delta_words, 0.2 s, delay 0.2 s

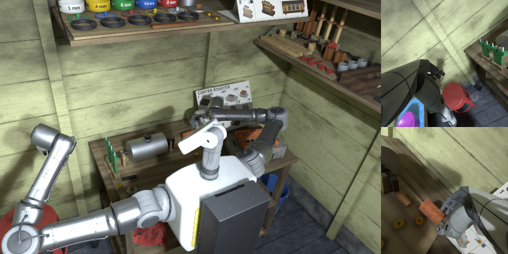R 118 1082 1532, 0 100 -1, -69 1 72, 36, tips 14 25 134, 26 77 135, 7 77 136, -11 44 71. L -500 881 955, 0 100 0, 49 0 -87, 104, tips 9 10 133, 25 -112 135, 7 -113 135, -11 -113 131. Base. Camera 1202, 4 58 82, 100 -7 0

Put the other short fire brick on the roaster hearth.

R left 45 down 19 away 14 tipaway 1 cw 10 open 1t500500500i500499500m500499500r500500500 L right 0 tipaway 0 B500500500
